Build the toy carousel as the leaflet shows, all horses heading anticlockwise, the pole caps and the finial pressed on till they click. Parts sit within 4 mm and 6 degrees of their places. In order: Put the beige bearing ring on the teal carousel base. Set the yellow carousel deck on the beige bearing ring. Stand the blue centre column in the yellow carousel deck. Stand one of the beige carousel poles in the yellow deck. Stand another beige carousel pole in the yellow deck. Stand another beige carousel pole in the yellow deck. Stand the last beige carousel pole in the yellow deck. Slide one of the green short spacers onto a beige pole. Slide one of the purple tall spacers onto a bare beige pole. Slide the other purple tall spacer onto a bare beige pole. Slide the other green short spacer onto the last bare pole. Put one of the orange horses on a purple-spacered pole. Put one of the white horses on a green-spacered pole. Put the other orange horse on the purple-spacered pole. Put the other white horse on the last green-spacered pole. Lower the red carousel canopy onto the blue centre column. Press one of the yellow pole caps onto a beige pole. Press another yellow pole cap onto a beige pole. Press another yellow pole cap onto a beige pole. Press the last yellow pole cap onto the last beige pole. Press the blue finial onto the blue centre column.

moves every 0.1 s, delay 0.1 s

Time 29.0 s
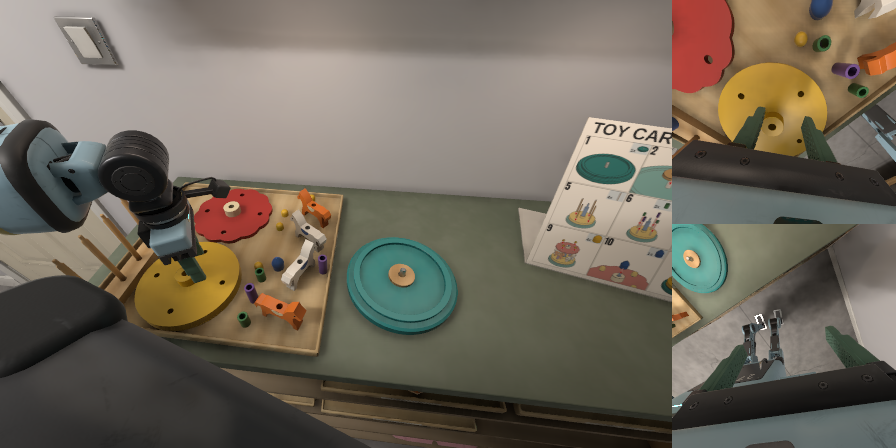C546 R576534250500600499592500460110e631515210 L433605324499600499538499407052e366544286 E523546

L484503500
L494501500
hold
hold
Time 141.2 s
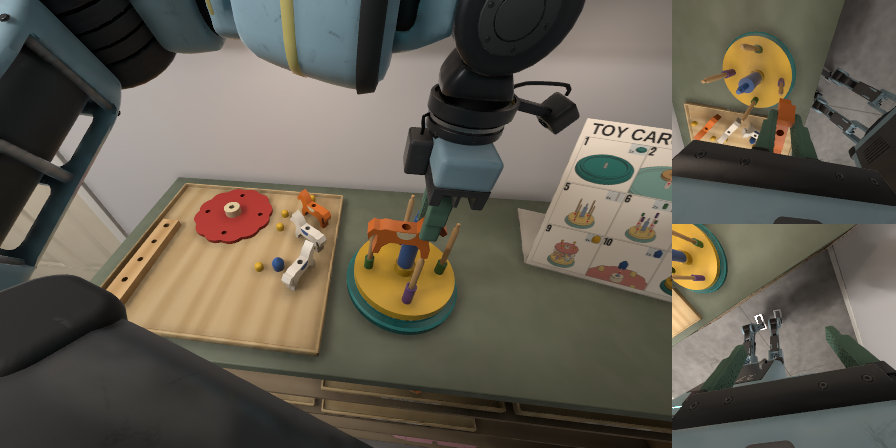C546 R576534250500600499592500460110e631515210 L533562308499600499487499401020e458507317 E523546

L513519502501498500500
L505519501
L501514501
L499508500
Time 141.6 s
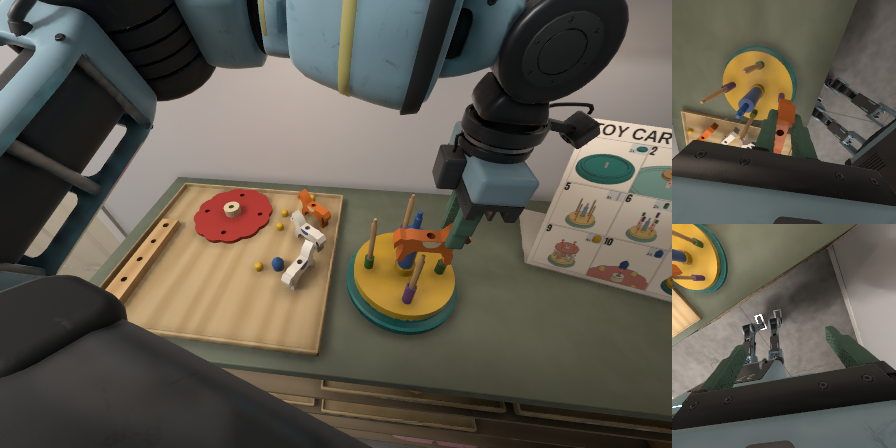C546 R576534250500600499592500460110e631515210 L538569308499600500490500401020e462510316 E523546

hold
hold
hold
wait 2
L500502501
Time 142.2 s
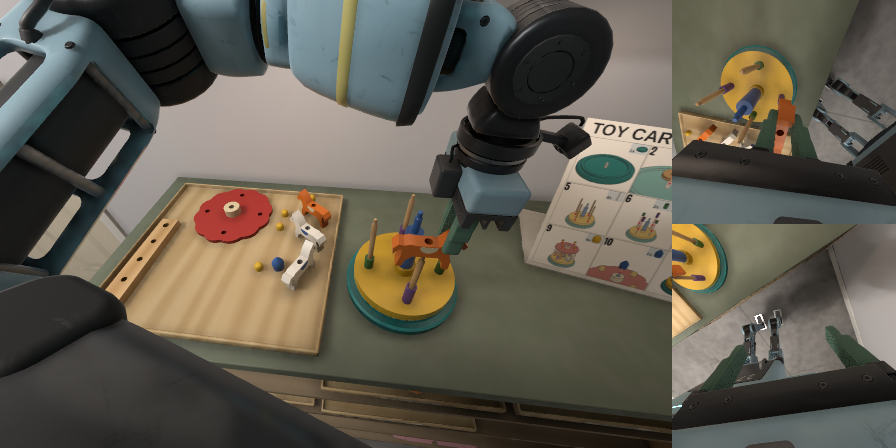C546 R576534250500600499592500460110e631515210 L538570308499600500490500401020e462510317 E523546

L500504501500499501500
L500505500
L500505500501499501500
L500506500
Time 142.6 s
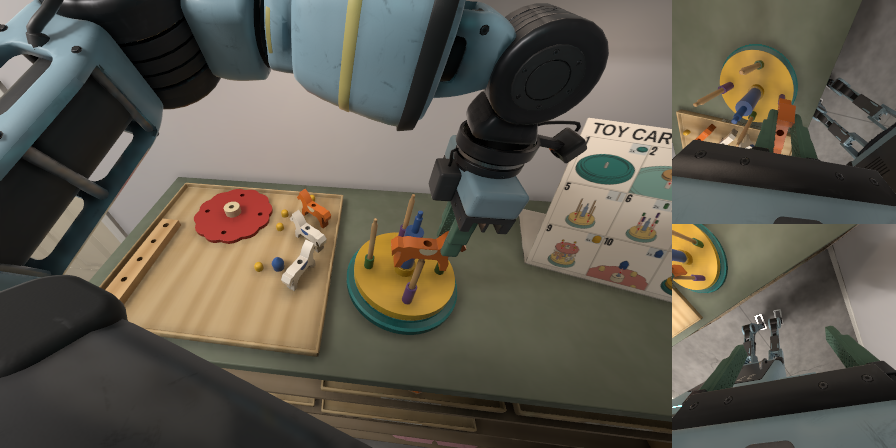C546 R576534250500600499592500460110e631515210 L538572308498600501491500400020e462511317 E523546

L500506500500500500500
L500506500
L500506500
L500506500
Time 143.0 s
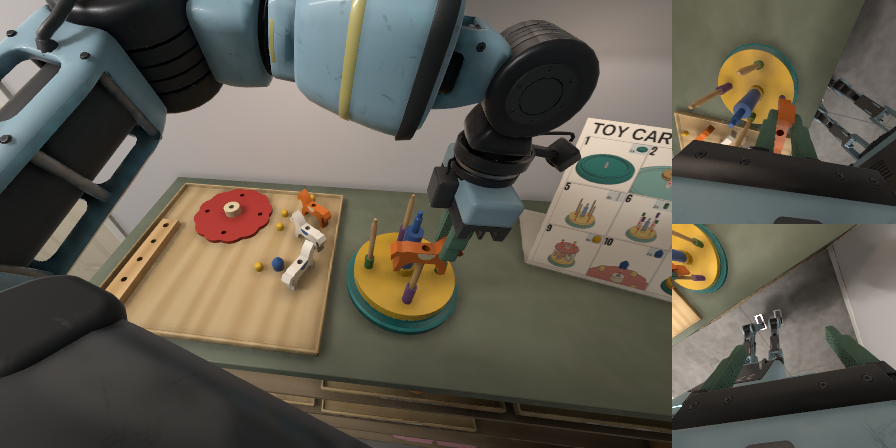C546 R576534250500600499592500460110e631515210 L538575308498600500491500400020e463512317 E523546

L500505500
L500504500
hold
L500501500
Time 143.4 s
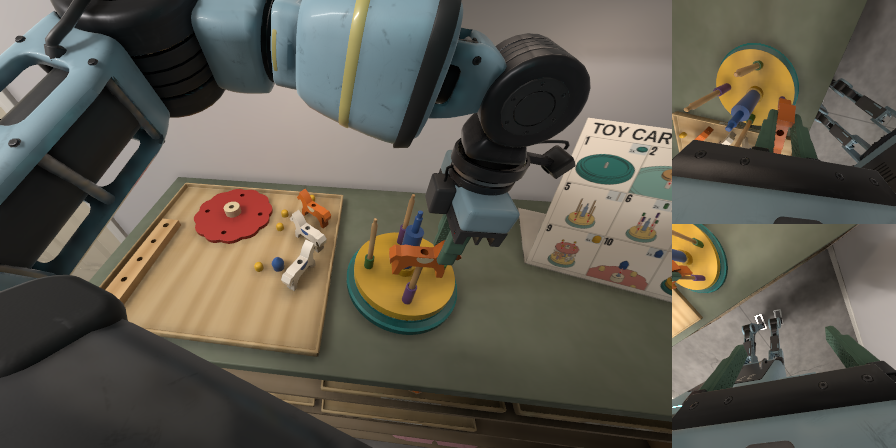C546 R576534250500600499592500460110e631515210 L538576308498600501491500400020e463513318 E523546

hold
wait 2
L500503500
L500508500e502501500
L500516500e502504501
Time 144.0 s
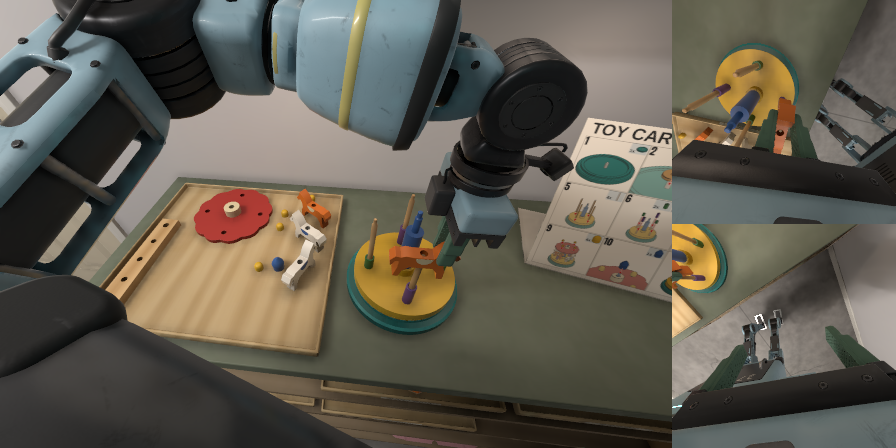C546 R576534250500600499592500460110e631515210 L538578308498600500491500400020e463514318 E523546

L500522500
L499526500
L500526500
L500522500
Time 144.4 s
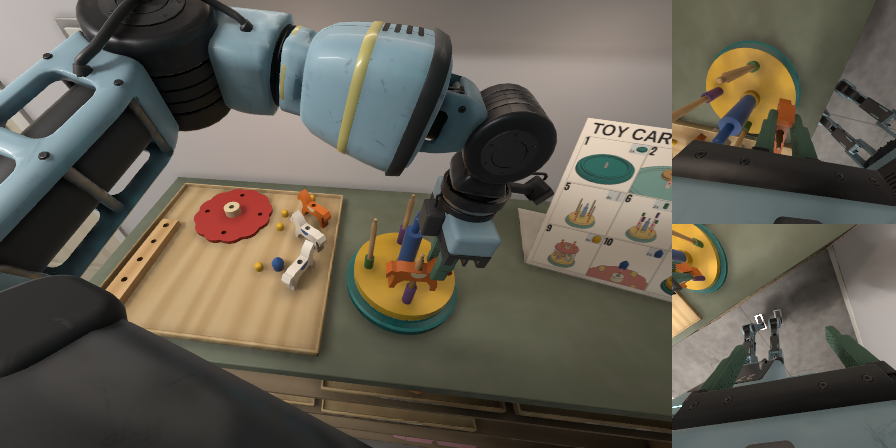C546 R576534250500600499592500460110e631515210 L538589308498600500491500400020e464519319 E523546

L500516500
L500508500
L500504500
L500501500
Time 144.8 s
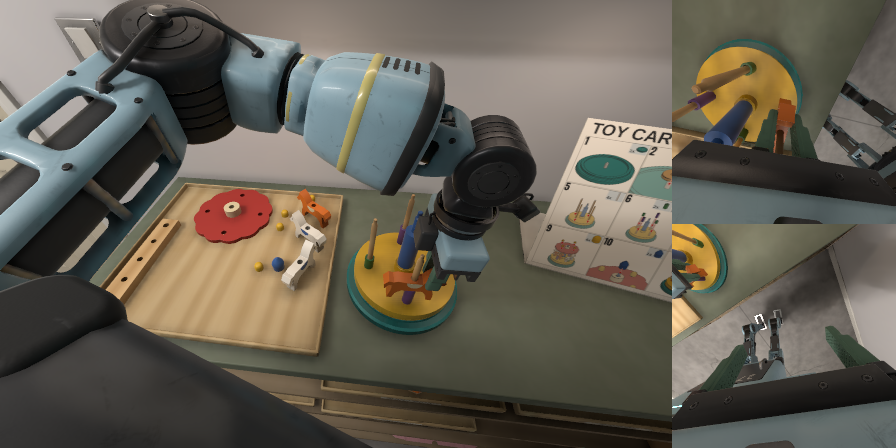C546 R576534250500600499592500460110e631515210 L538593308498600500491500400020e464521320 E523546

hold
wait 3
L500500500500500500515
L500500500500500500513
hold
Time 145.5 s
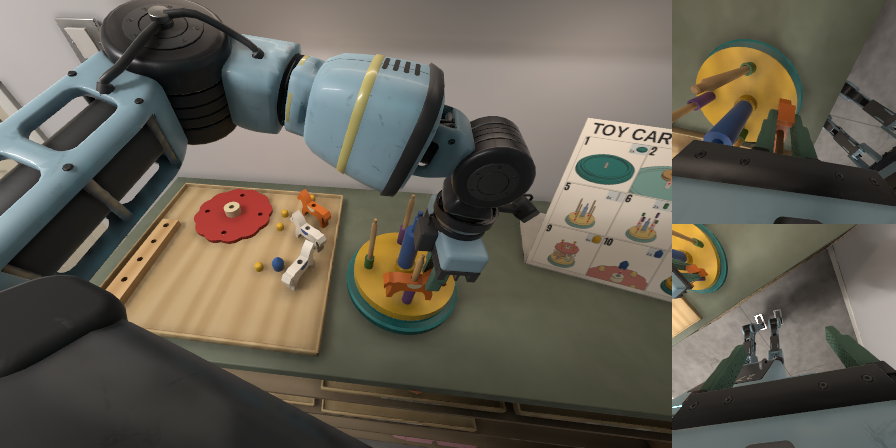C546 R576534250500600499592500460110e631515210 L538594308498600500491500400031e464521320 E523546

hold
L500496500
L500490500e499493499
L500478500e498486496
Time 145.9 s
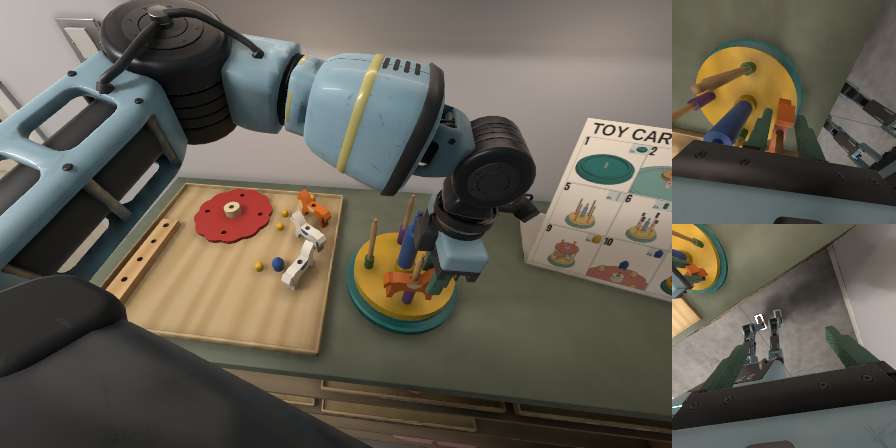C546 R576534250500600499592500460110e631515210 L538592308498600501491500400033e464520320 E523546

L500465500e497482495
L495459502500497500500e491479495
L488459505500493500500
L477470511500487500500
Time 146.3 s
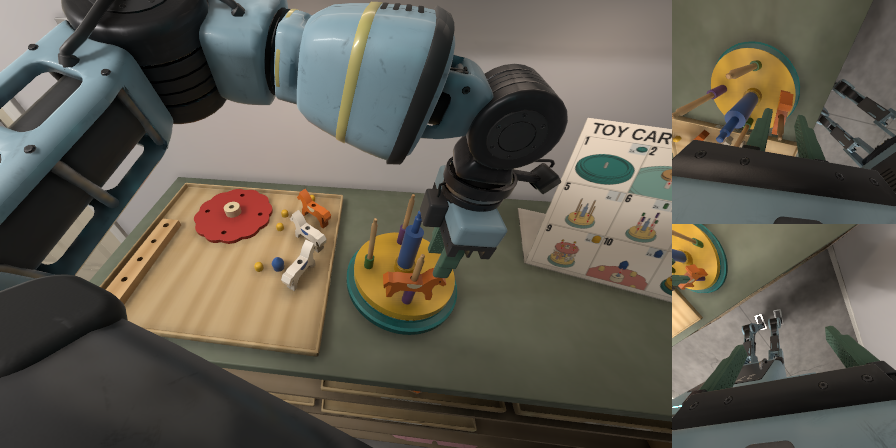C546 R576534250499600499592500460110e631515210 L537577309498600501494501400033e460511318 E523546

L466484517500479500500
L456498522500473500500e455494505
L449506525500469500500e449497504
L446510526500467500500e447500502
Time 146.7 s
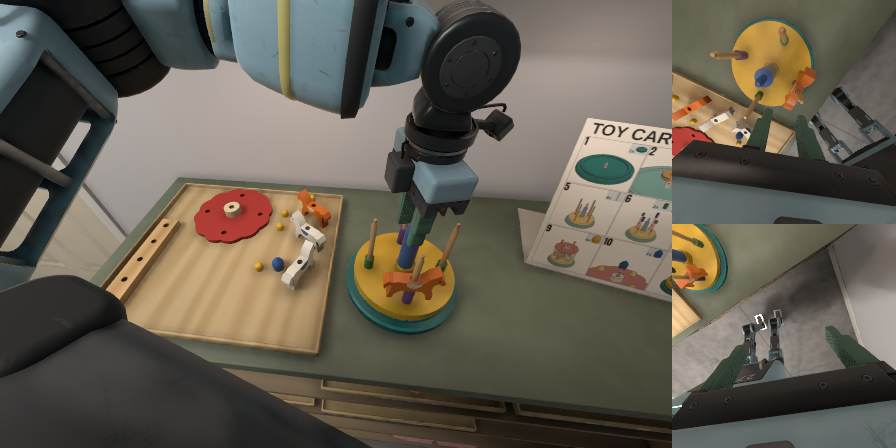C546 R576534250499600499592500460110e631515210 L521572317498600501527501404033e442508320 E523546

L445511527500467500500e447504500
L448513526500468500500e450508498
L452516524500470500500e455510496
L460521520499475500500e464511496
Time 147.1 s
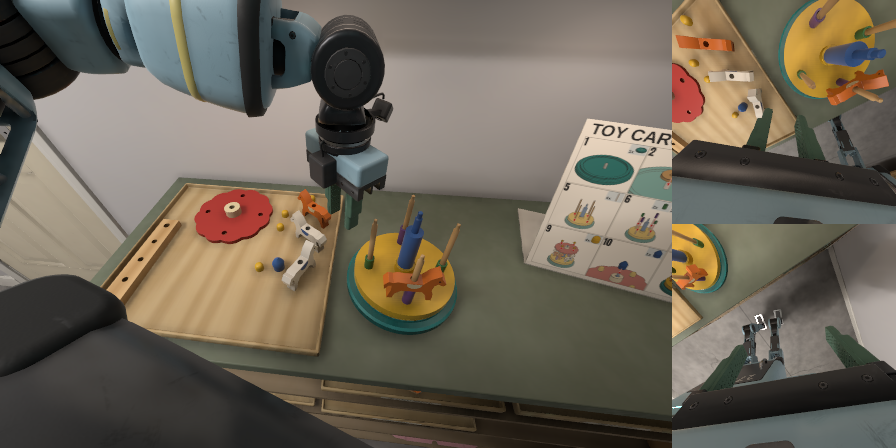C546 R576534250499600499592500460110e631516210 L498578328499600500569501428033e420512319 E523546

L470527515500482500500
L482533509500489500500
L492535504500495500500
L498530501
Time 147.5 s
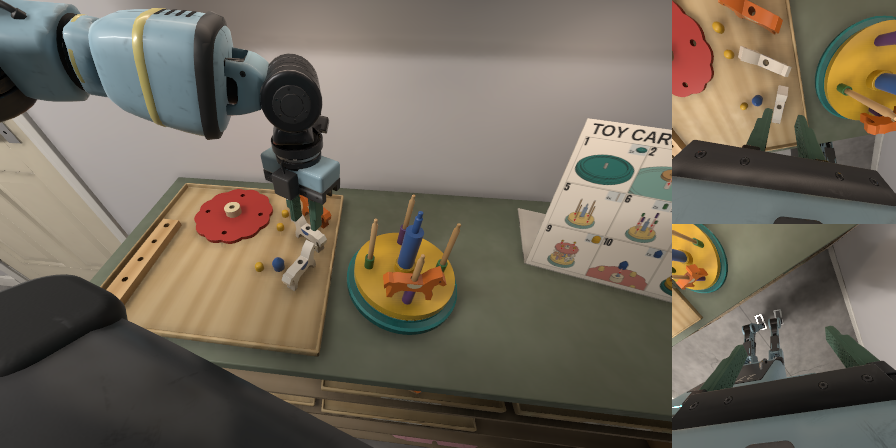C546 R576534250500600499592500460110e631516210 L487590334499600499585500447033e413518320 E523546

L500521500
L500511500
L500504500
L500501500
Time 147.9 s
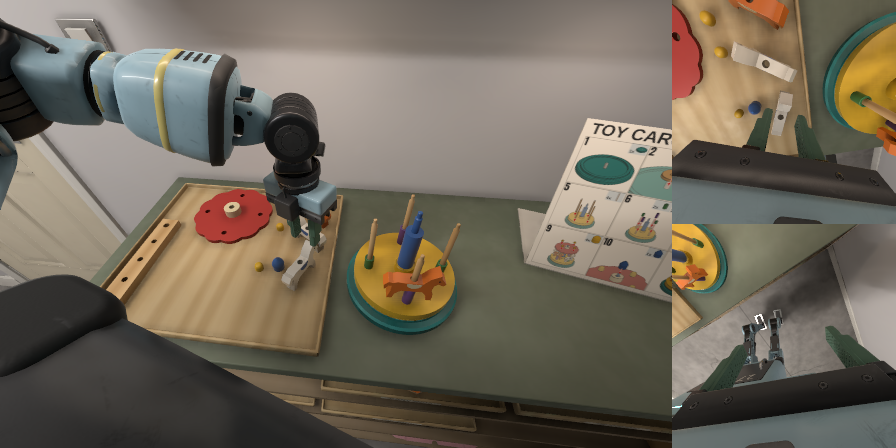C546 R576534250500600499592500460110e631515210 L486598334499600499585500447033e413521321 E523546

hold
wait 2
L500503500e502498500
L500507500
L500512501
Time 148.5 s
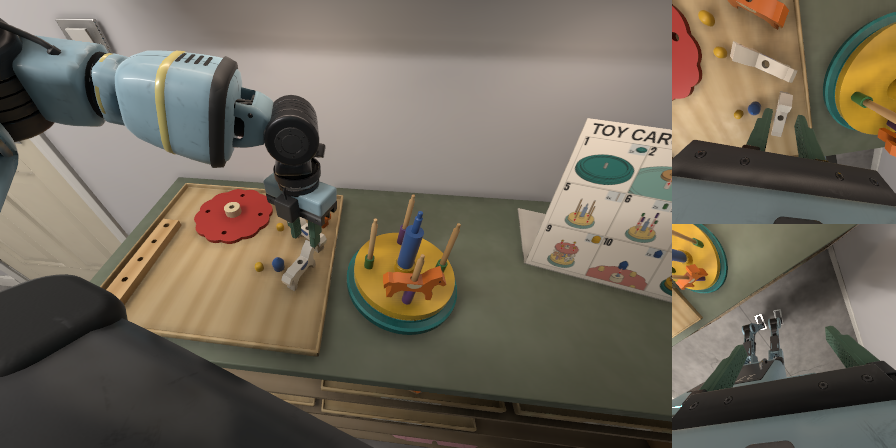C546 R576534250500600499592500460110e631516210 L486599334499600499585500447033e414521321 E523546

L500517501
L500519500
L500518500
L500514500
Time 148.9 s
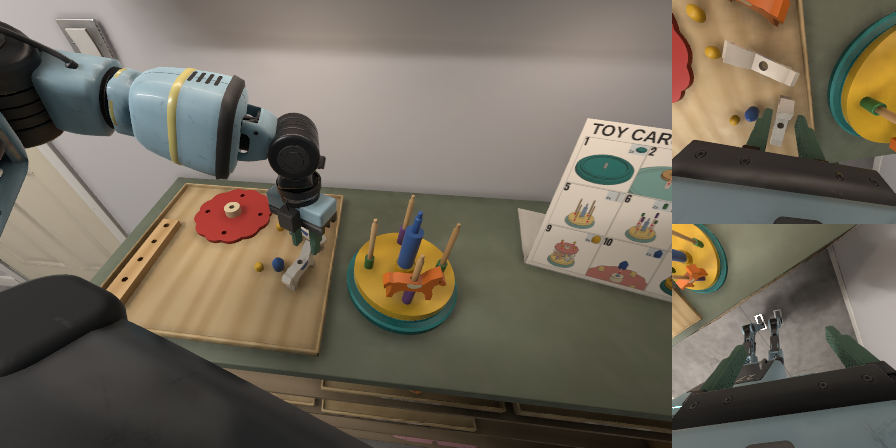C546 R576534250500600499592500460110e631516210 L486606334499600499585500447033e415525322 E523546

L500509500
L500504500
hold
hold
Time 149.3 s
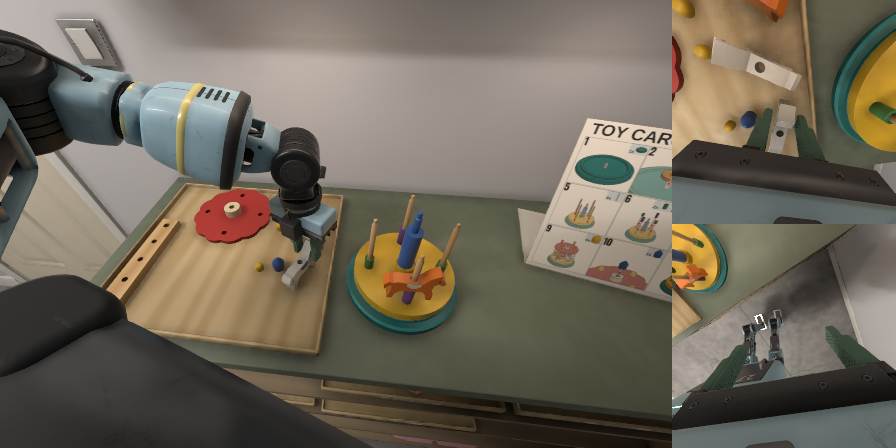C546 R576534250500600499592500460110e631516210 L486609334499600499585500447033e415526323 E523546

L500500500500500500477
hold
hold
hold
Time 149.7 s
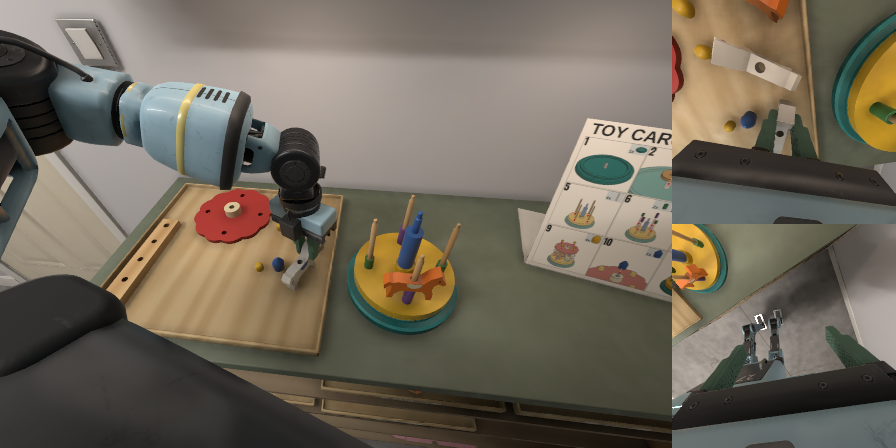C546 R576534250500600499592500460110e631516210 L486609334499600499585500447020e415526323 E523546

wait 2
L500493500
L500485500e498491498
L500472500e497485495
L500462500e495480493
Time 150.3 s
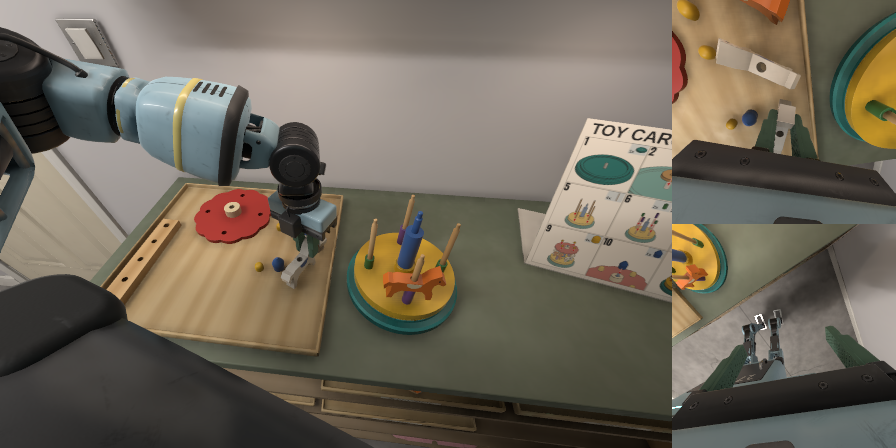C546 R577535251500600499592500460110e631516210 L486606335499600500585500447020e415523322 E523546

L502453499
L505446500500499500500
L514452499500497500500
L525461498499495501500
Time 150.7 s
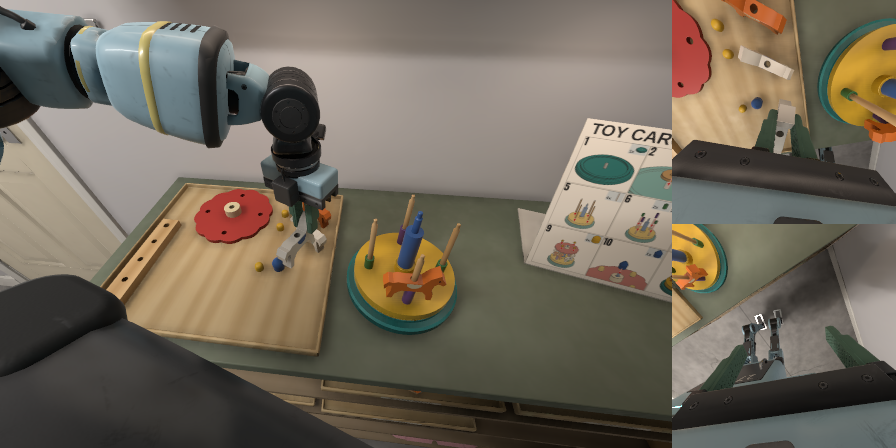C546 R576534250500600499592500460110e631516210 L488584334500600500586500448020e414514319 E523546

L539470498499492501500e538480501
L549477498500490500500e547482501
L554482498501489500500e552486500
L556482497501489500500
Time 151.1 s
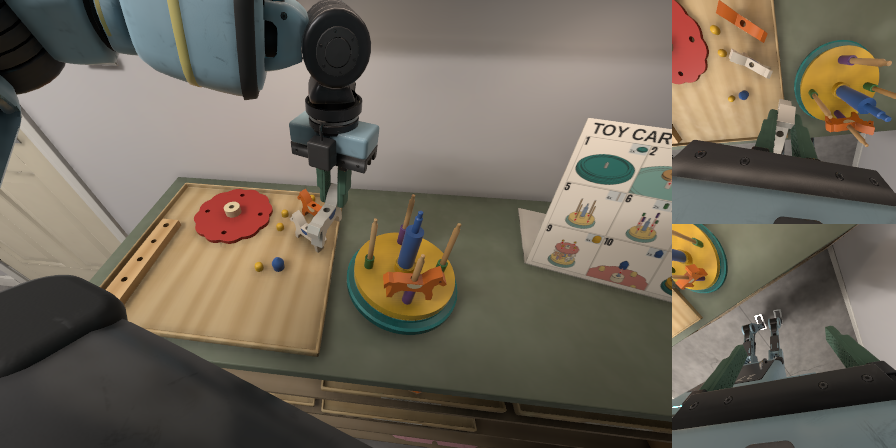C546 R576534250500600499592500460110e630515210 L506572333499600499591501459020e434506319 E523546

L556483497500489499500
L556484497500489499500
L556484498500489500500e556496486
L554486497501489500500
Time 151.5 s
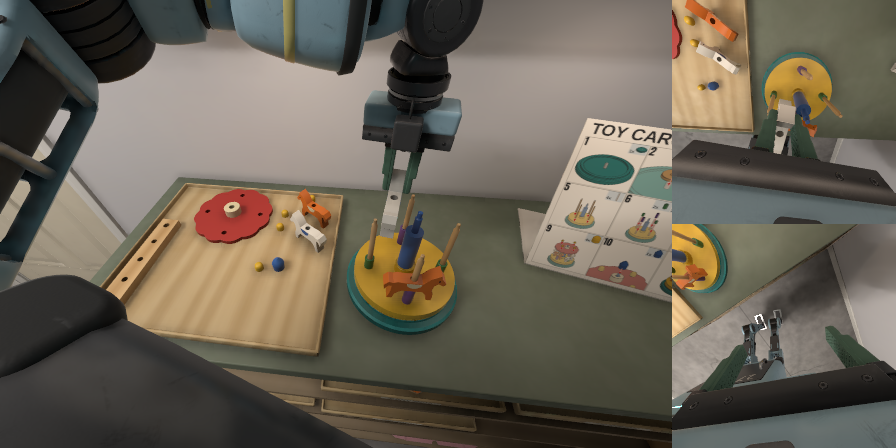C546 R576534250500600499592500460110e631515210 L530564332499600499597501475020e458505315 E523546

L547494497501491499500
L537504498501492499500
L523514500
L512520501500498500500
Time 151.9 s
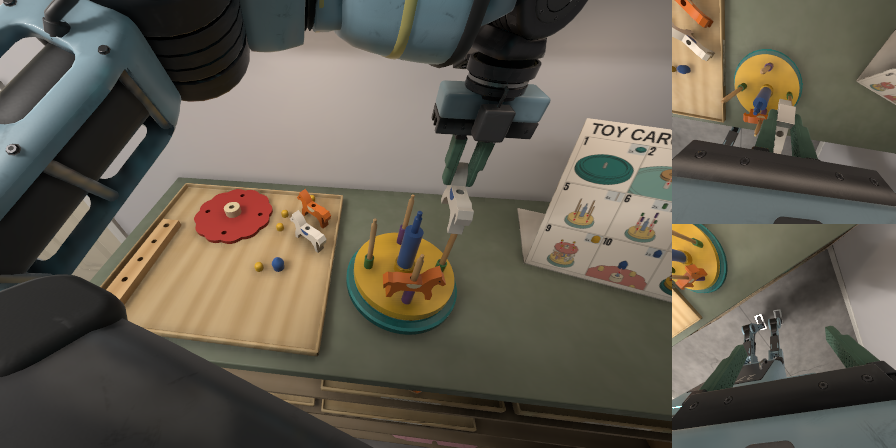C546 R576534250500600499592500460110e631515210 L549563331499600500599501489020e475509310 E523546

L505520501500499500500
L502514500
L500507500
L499502500
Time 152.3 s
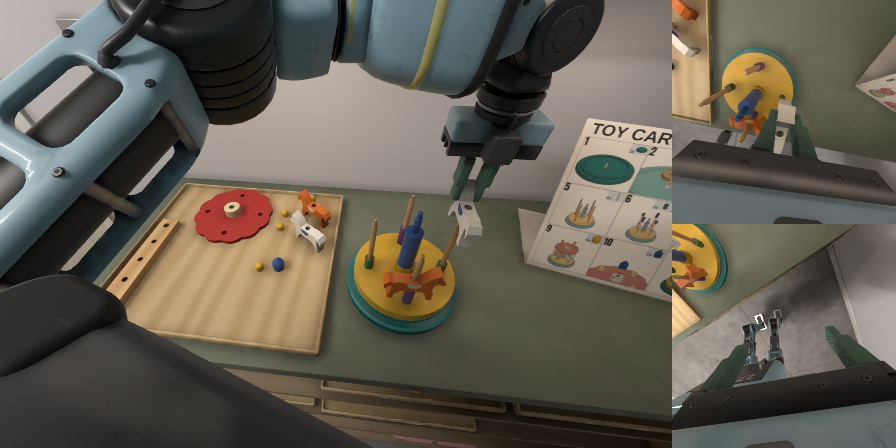C546 R576534250500600499592500460110e631515210 L551571330499600500599501489020e477512311 E523546

hold
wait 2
L500500500
L500501500
L500503500500500501500
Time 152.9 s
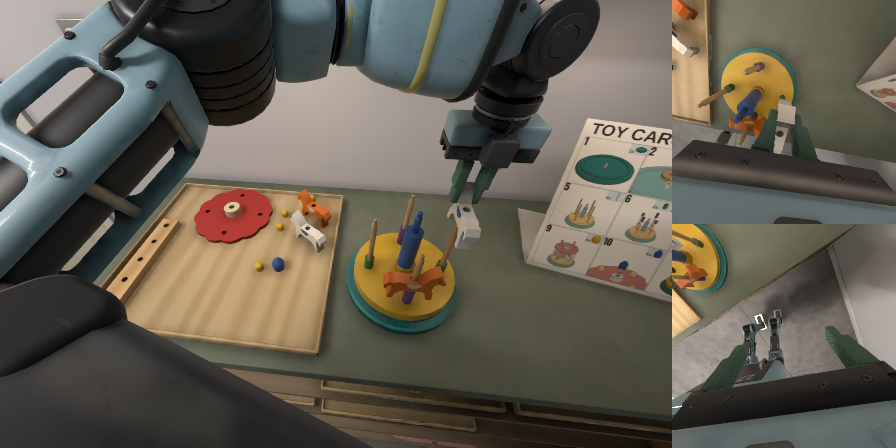C546 R576534250500600499592500460110e631516210 L551571331499600500599501489020e476512311 E523546

L499505500
L500505500500499501500
L500505500
L500505500e502499499
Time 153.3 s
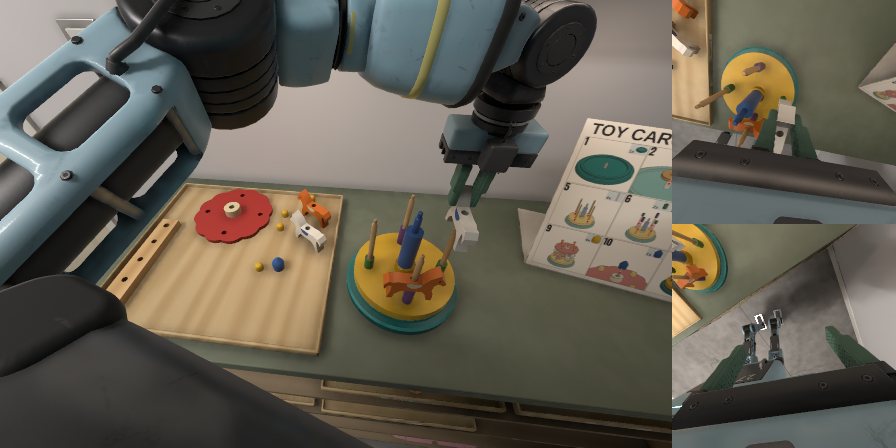C546 R576534250500600499592500460110e631515210 L551573331498600500600502490020e477513311 E523546

L500505500
L501504500
L500505500
L500505500
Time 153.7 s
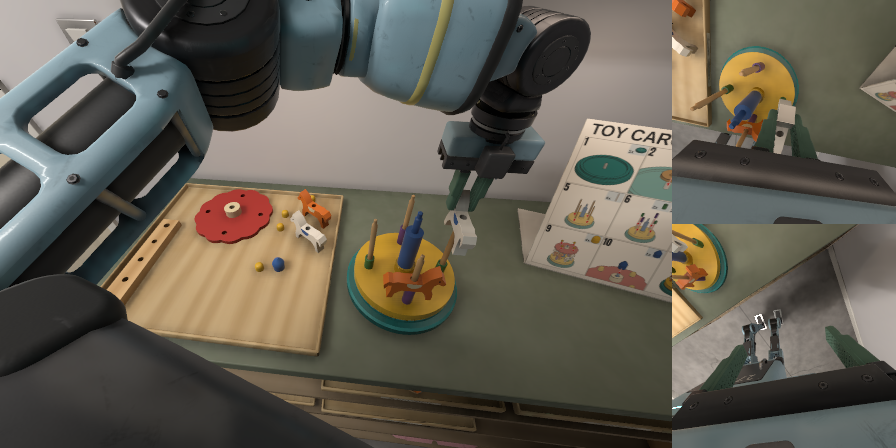C546 R576535250500600499592500460110e631516210 L551575331498600500600502490020e477514311 E523546

L500505500
L500505500
L500503500
L500502500
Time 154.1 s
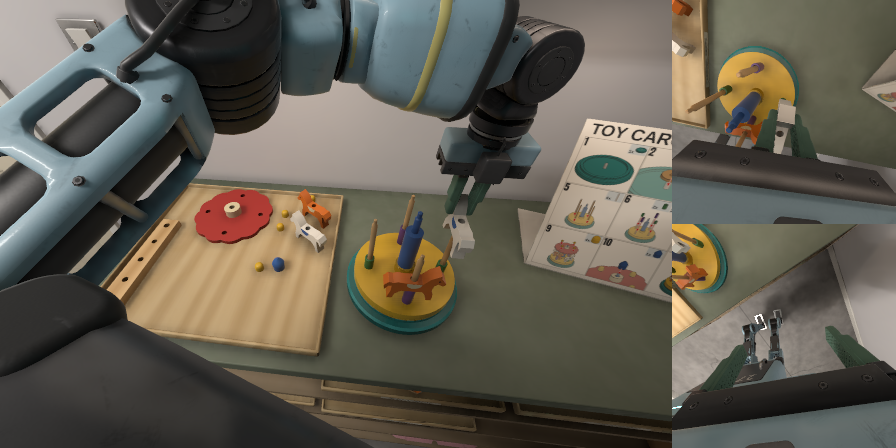C546 R576535250500600499592500460110e631516210 L551577331498600500600502490020e477515312 E523546

hold
hold
hold
L500503500
L500507500
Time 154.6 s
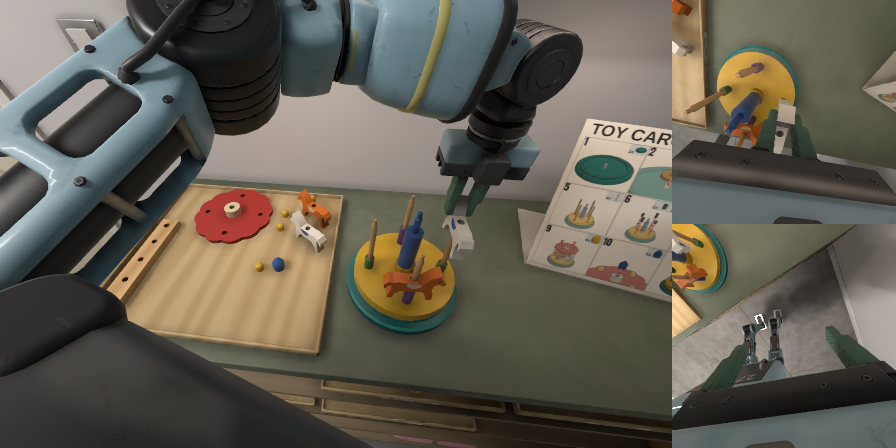C546 R576535250500600499592500460110e631516210 L551578331498600500600502490020e477515312 E523546

L500514500
L500520500
L500526500
L501528500e503511503
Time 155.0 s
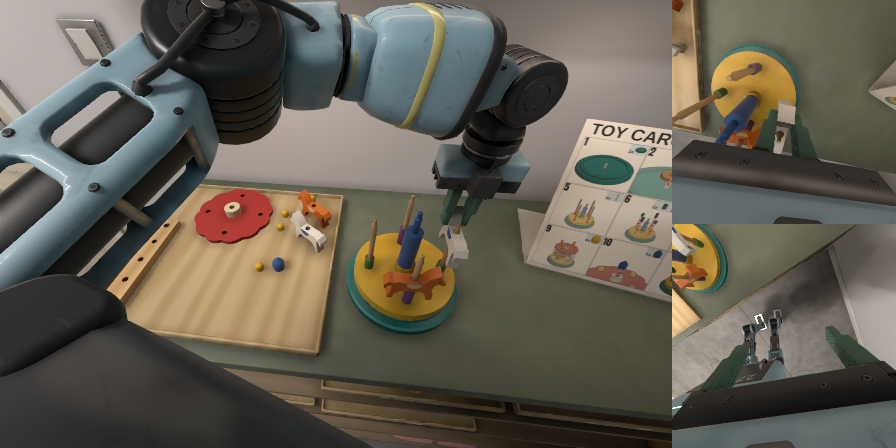C546 R576535250500600499592500460110e631516210 L551586331498600500600502490020e478519313 E523546

L501528499e504512502
L501524499e502511502
L500519500e501509502
L500513500e501506501
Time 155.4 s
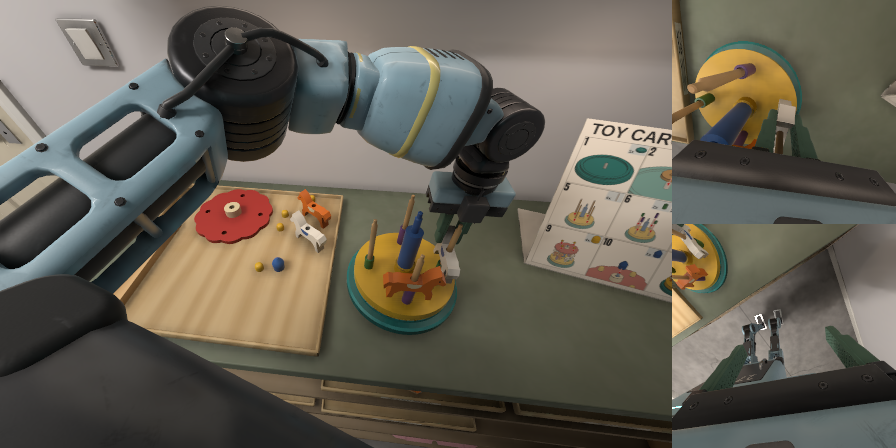C546 R576534250500600499592500460110e631515210 L551597330498600500599502490020e479523314 E523546

L500507500
L500503500
hold
hold
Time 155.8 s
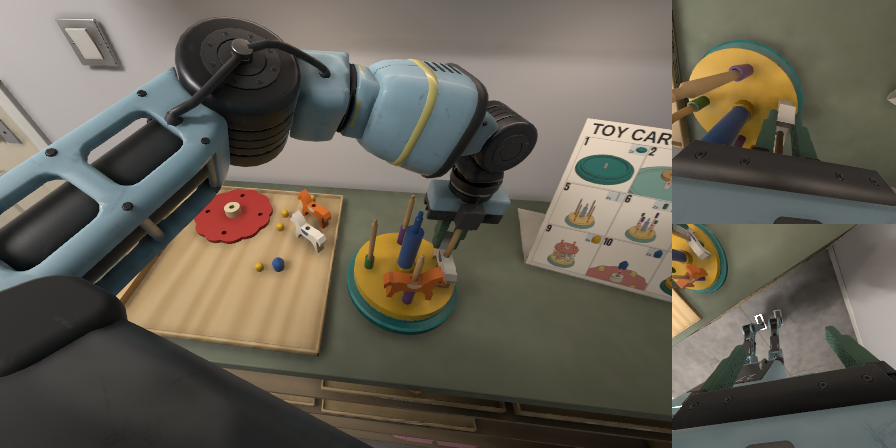C546 R576534250500600499592500460110e631515210 L551599330498600500599502490020e479524314 E523546

hold
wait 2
L500500500500500500514
L500500500500500500513
hold
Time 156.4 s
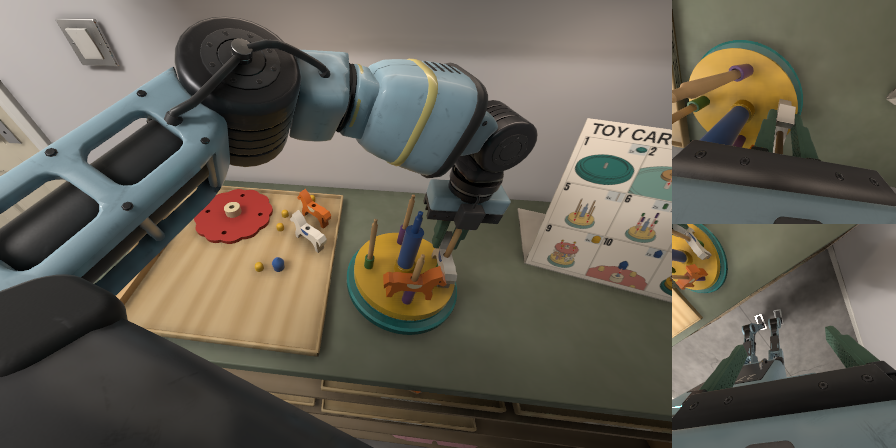C546 R576534250500600499592500460110e631516210 L551599330498600500600502490033e479524314 E523546

hold
L500496500
L500490500
L500479500
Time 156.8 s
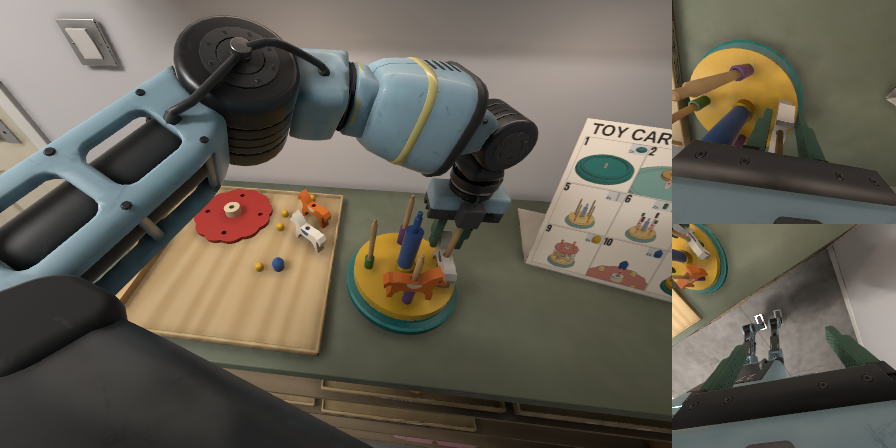C546 R576534250500600499592500460110e631515210 L551597330498600500599502490033e479524314 E523546

L500466500
L500453500e498475492
L500445499
L498445500500502500500
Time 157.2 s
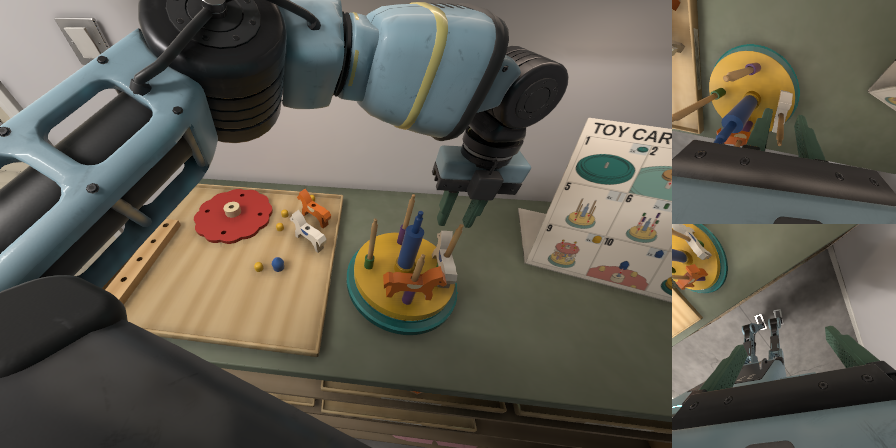C546 R576534250500600499592500460110e630515210 L551577330498600500600502490033e477514311 E523546

L494450504500506500500
L488468508500511500500
L481485512500518500500
L474501517499525500500e476499512
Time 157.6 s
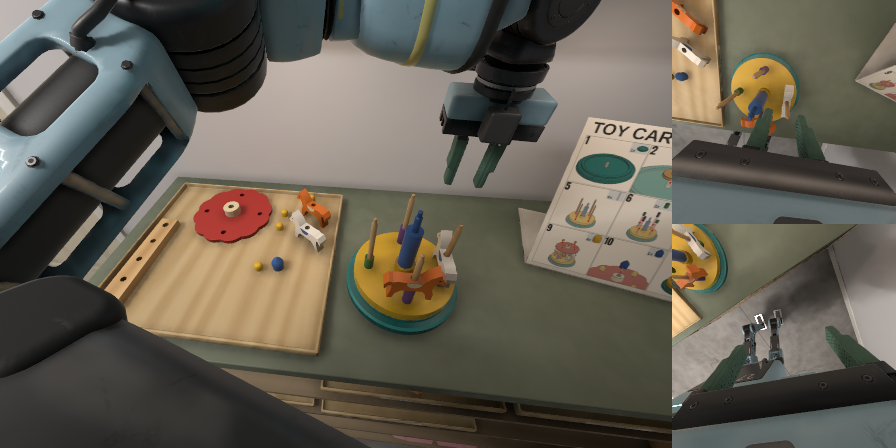C546 R576534250499600499592500460110e630515210 L546562333498600500596502474033e472508311 E523546

L468513521499529500500e471503515
L466519522500531500500
L465521522500532500500
L466519522499533500500
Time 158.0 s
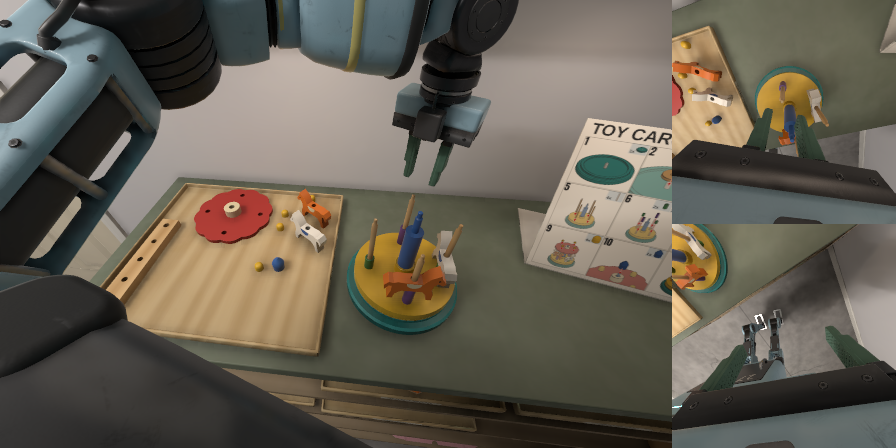C546 R576534250499600499592500460110e631515210 L532570343499600500575501434033e459512318 E523546

L465520523499533500500
L465521522500532500500e472512510
L465520522500533500500e472512508
L466520522500533500500e473512506
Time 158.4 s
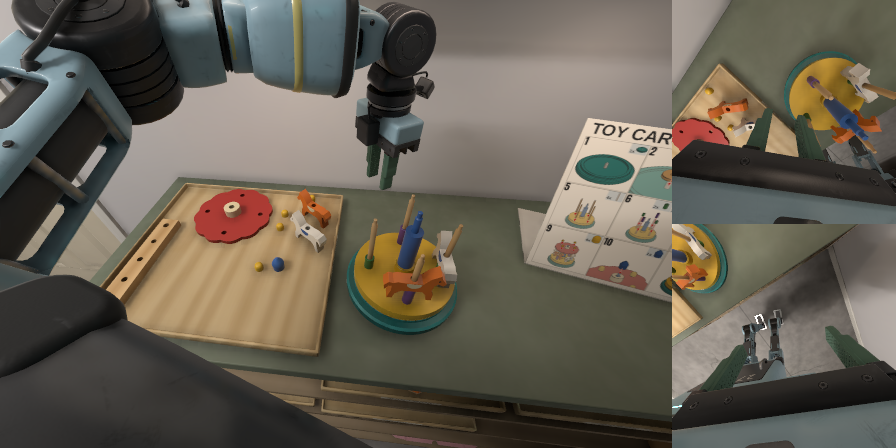C546 R576534250499600499592500460110e631515210 L517579353499600499534500406033e446519323 E523546

L466521522500532500500
L465520523500532500500
L465520523500533500500
L466520522500533500500
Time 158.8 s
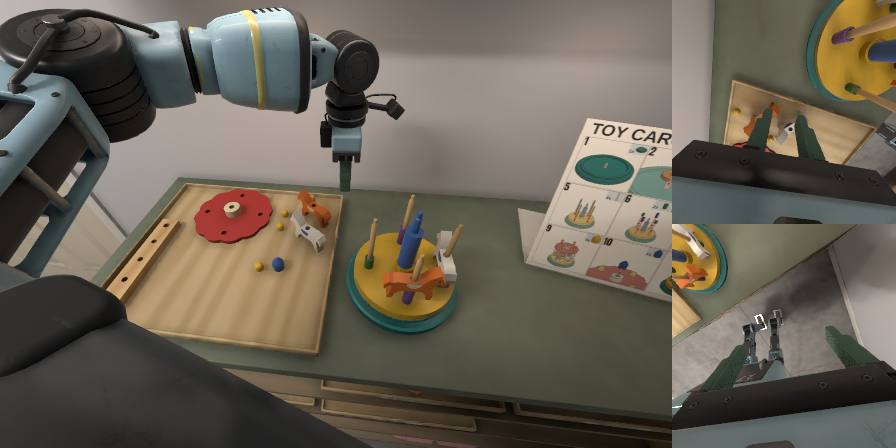C546 R576534250499600499592500460110e631516210 L502587363499600499485499401033e435526325 E523546

L466520522500533500500e480513501
L467518521500531500500e482510500
L471516518501527500500e484510500
L477514514501521500500e488509500
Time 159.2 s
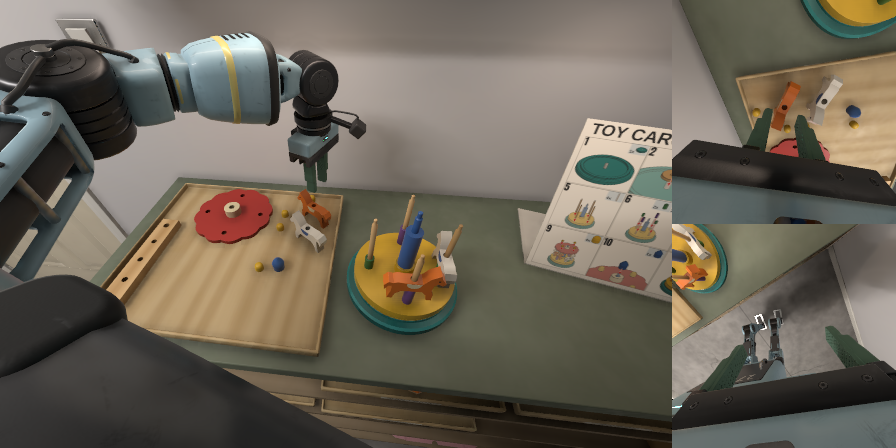C546 R576534250499600499592500460110e631515210 L488595371499600499443498418033e427531326 E523546

L485509510500514500500
L492504506500508500500
L497502502
hold
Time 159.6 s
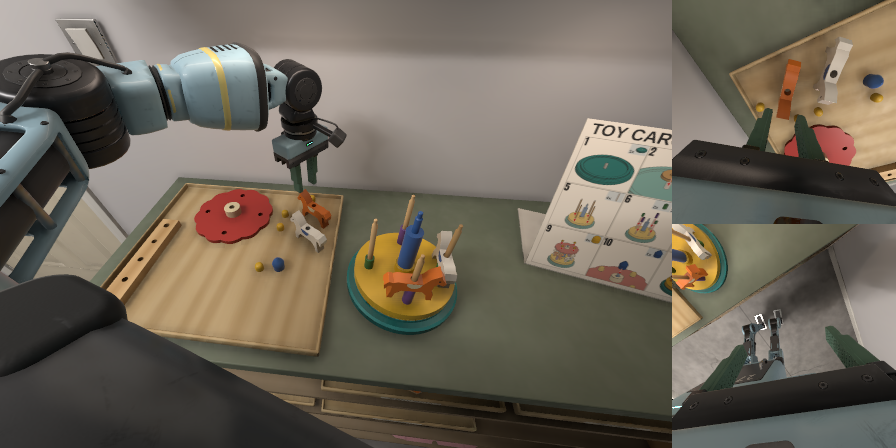C546 R576534250500600499592500460110e631516210 L483598374499600499432499427033e425533326 E523546

hold
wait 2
L500503500
L500507500
L500513500
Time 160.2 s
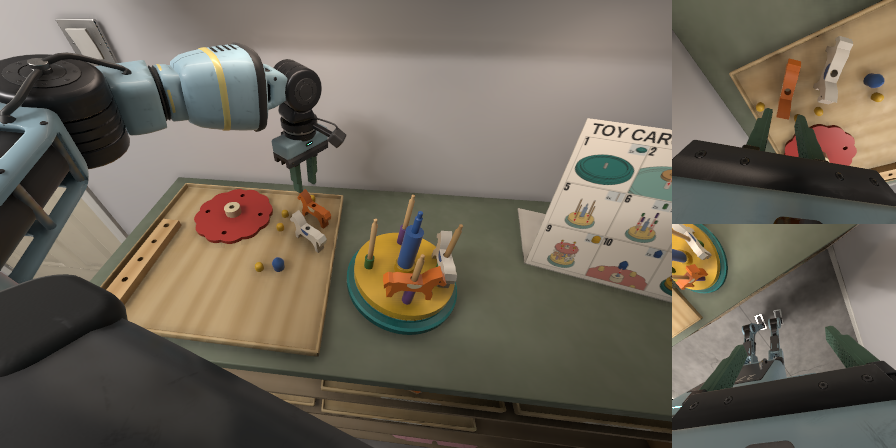C546 R576534250500600499592500460110e631516210 L483599374499600499432499427033e425533326 E523546

L500517500
L500519500
L500519500
L500514500
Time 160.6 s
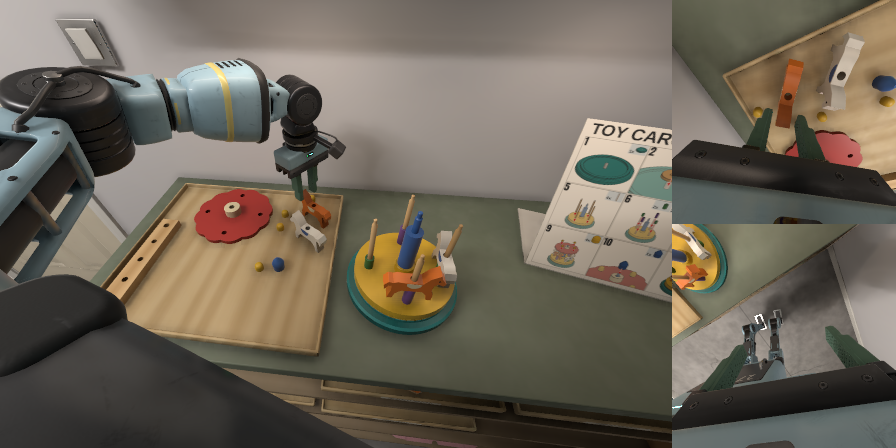C546 R576534250500600499592500460110e631516210 L483606374499600499432498427033e425537326 E523546

L500509500
hold
hold
L500500500500500500477
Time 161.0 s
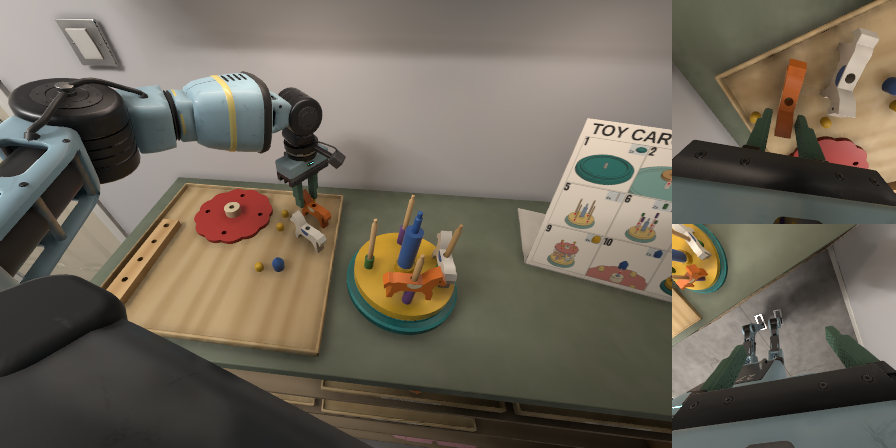C546 R576534250500600499592500460110e631516210 L483610374499600499432499427033e425539326 E523546

hold
hold
hold
hold
